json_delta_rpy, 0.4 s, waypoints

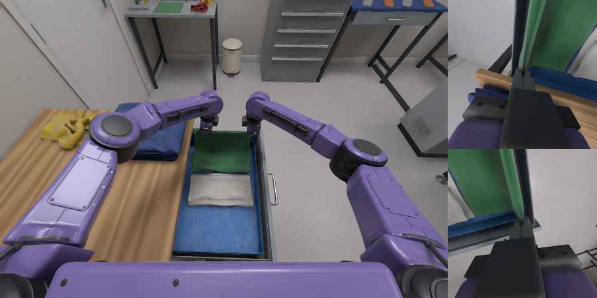R 647 -120 840, 20 0 -98, 98 -3 20, 6. L 652 88 846, 20 19 -96, -98 6 -19, 5. Base. Head 0 56. Camera 122 0 1481, 56 0 -83, 0 -100 0

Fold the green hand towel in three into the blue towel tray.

{"right": {"position": {"x": 10.3, "y": -1.0, "z": -8.0}, "rotation": {"roll": 0.0, "pitch": -0.4, "yaw": 0.0}}, "left": {"position": {"x": 9.5, "y": 0.8, "z": -7.9}, "rotation": {"roll": 0.1, "pitch": -0.4, "yaw": 0.0}, "grip": 0.00}}
